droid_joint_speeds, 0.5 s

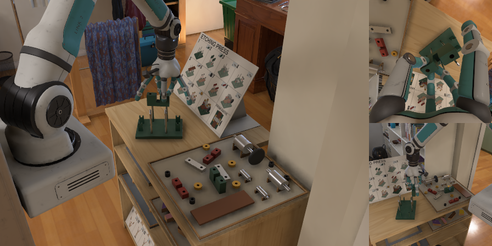R joints -23 37 98 5 46 -28, 557 233 191, -6 4 -100, 67 74 -1, 17, tips 0 -18 146, 92 -29 144, 8 14 145, -8 13 145, -89 -29 145. Torso joints 742. Base. Camera -127 -704 842, 53 64 -55, 77 -64 -1

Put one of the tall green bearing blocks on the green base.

[-0.04, 0.14, -0.11, 0.01, -0.03, -0.03, 0.98, 0.000, 0.000, 0.000, 0.000, 0.000, 0.000, 0.003, 0.000, 0.000, -0.002, 0.000, 0.002, 0.000, 0.000, 0.000, 0.000, 0.000, 0.000, 0.000]
